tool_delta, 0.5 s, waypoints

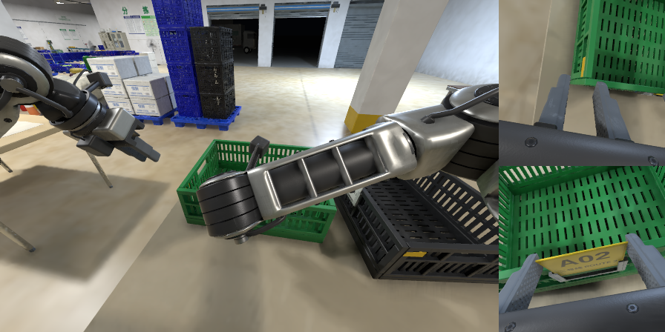R 5 280 292, 13 64 76, 99 0 -17, 89. L -227 206 328, 25 85 45, 96 -15 -25, 26. Base. Head 9 36. Camera 455, 0 58 81, 100 0 0

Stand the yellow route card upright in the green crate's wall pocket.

R487500510500499500497 B500500500
